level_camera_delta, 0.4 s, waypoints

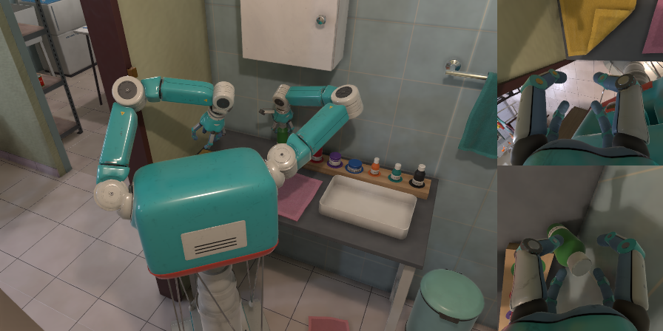R 120 890 1509, 4 90 44, 73 -33 60, 67, tips 0 -40 123, 41 0 123, 0 40 123, -41 0 123. L -179 745 1190, -38 89 25, 91 31 26, 56, tips 0 34 123, 35 0 123, 0 -35 123, -35 0 123. Base. Camera 1020, -2 59 81, 100 3 0

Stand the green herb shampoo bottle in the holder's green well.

R501536500500500500489t500507500i494500501m500494500r506500501 L500500500499500500499t500500500i500500500m500500500r500500500 B500500501
